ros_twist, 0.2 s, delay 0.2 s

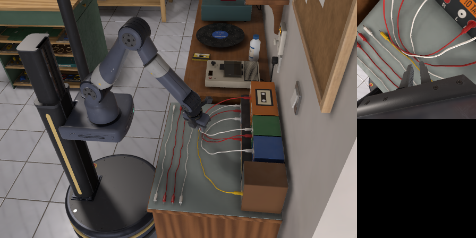R 518 -27 79, 15 30 -94, 89 -45 0, 18. Base. Camera 614 -1123 1154, -13 72 -68, 99 13 -5

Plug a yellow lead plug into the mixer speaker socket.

twist: {linear: {x: -0.038, y: 0.261, z: -0.022}, angular: {x: -0.06, y: 0.00, z: 0.83}}
gripper: {position: 0.018}
cmd_vel: {linear: {x: 0.000, y: 0.000}, angular: {z: 0.00}}
